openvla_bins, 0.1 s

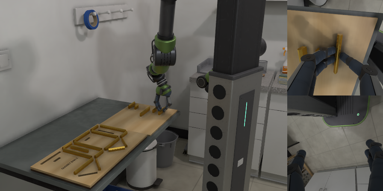R 436 133 1730, 20 97 11, -65 4 76, 126, tips 0 -75 146, 12 74 147, -12 74 147. L 104 77 1812, -9 93 36, 89 24 -39, 6, tips 0 17 145, 12 -6 147, -12 -6 147. Base. Camera 1484, -1 -95 -32

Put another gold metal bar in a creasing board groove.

128 128 128 128 128 128 255 128 128 128 128 128 128 128 128 128 128 119 125 128 128 128 0 128 122 123 128 133 125 128 133 125 128 128 128
